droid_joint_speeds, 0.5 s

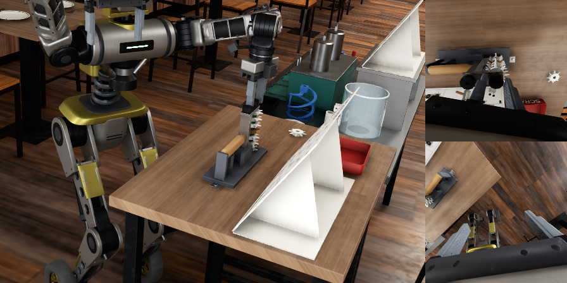R joints 152 25 -137 59 -39 110 -161, 445 -260 365, 0 0 -100, 0 -100 0, 110. L joints 112 28 -95 75 -72 100 -119, 507 146 170, 0 -1 -100, -23 97 -1, 33. Torso joints 319. Base. Camera 1618 -905 741, -70 58 -42, 60 80 10

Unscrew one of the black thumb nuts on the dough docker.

[0.00, 0.00, 0.00, 0.00, 0.00, 0.00, 0.00, 0.00, 0.00, 0.00, 0.00, 0.00, 0.00, 0.00, -0.01, 0.87, 0.000, 0.000, 0.000, 0.000]
